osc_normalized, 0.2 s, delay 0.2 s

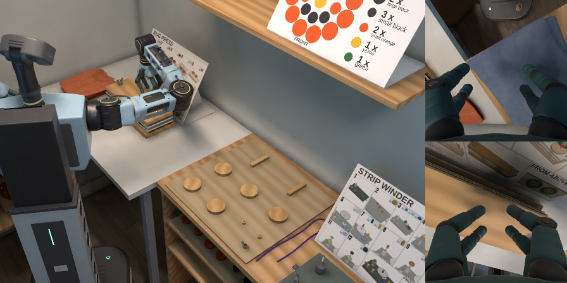R 461 -378 139, 1 0 -100, -59 -80 -1, 30, tips 18 -23 131, 19 23 131, -19 23 131, -19 -23 131. L 345 168 159, 4 -31 -95, 1 95 -31, 77, tips 19 47 131, 19 -47 131, -19 -47 131, -19 48 131. Base. Camera -1307 -374 1257, 77 -12 -63, -15 -99 1

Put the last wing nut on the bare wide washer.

[-0.242, -0.267, 0.001, 0.003, 0.004, -0.130, 0.47, 0.000, 0.000, 0.000, 0.000, 0.000, 0.000, 0.000, 0.000, 0.000, 0.000, 0.000, 0.000, -0.002, -0.002, 0.001, 0.000, 0.000, 0.000, -0.39, 0.000, 0.000, 0.000, 0.000, 0.000, 0.000, 0.000, 0.000, 0.000, 0.000, 0.000, 0.000, 0.000, 0.000, 0.000]
